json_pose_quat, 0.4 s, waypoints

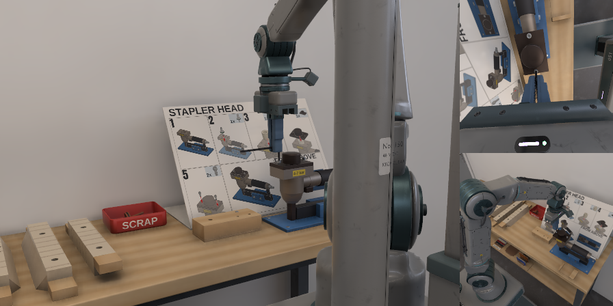R 468 -124 183, -1 0 -100, -100 9 1, 3. Camera -392 457 355, 87 -47 -18, -48 -88 -3
{"arm": {"position": [0.468, -0.124, 0.183], "rotation": [0.004, 0.675, -0.738, -0.001], "gripper": 0.003}}

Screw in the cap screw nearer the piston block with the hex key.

{"arm": {"position": [0.475, -0.127, 0.182], "rotation": [0.003, 0.279, -0.960, 0.001], "gripper": 0.000}}
